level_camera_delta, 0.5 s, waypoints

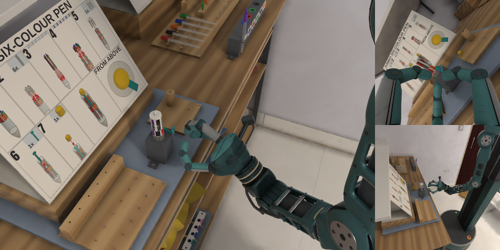R -4 660 593, -82 4 57, 8 100 3, 23, tips 0 -21 136, 16 9 137, -16 9 136. Base. Camera 760, 0 73 69, 100 0 0

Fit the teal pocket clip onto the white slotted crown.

R494500504499499499491t500504498i495497497m505497497 B500500501
